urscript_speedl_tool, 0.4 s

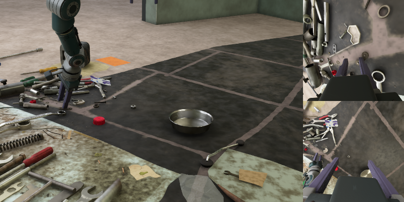R -23 239 1612, 0 100 0, 100 0 1, 80. L -319 599 1474, -30 88 37, 55 47 -69, 29. Camera 624, 1 37 93, 100 -2 0

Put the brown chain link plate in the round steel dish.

speedl(in_tool([0.000, 0.000, 0.000, 0.00, 0.00, 0.00]), a=5) # right
rq_move(0) # right
speedl(in_tool([0.000, -0.003, -0.022, -0.29, 0.05, 0.54]), a=5) # left
rq_move(161) # left
